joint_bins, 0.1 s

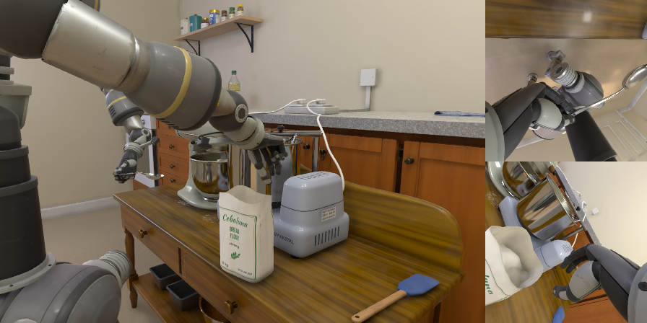R joints 70 20 -91 72 71 -17 -25, 637 64 250, 34 17 -93, 26 93 26, 32, tips 12 17 104, 20 62 105, 5 62 105, -8 34 55, -18 33 50. L joints -43 65 -8 94 -50 54 -140, 158 308 187, -5 -100 0, 0 0 100, 0, tips 13 -34 104, 22 -43 105, 4 -44 104, -9 -36 47, -18 -36 43. Torso joints 250. Camera 661 -622 408, -12 98 -18, 99 12 -1

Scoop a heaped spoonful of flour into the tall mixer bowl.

129 126 127 125 141 117 137 101 128 128 128 128 128 128 128 128 128 128 128 128 128 128 128 128 128 128 128 128 128 128 0 128 128 128 128 128 128 128 128 128 128 128 128 128 128 128 128
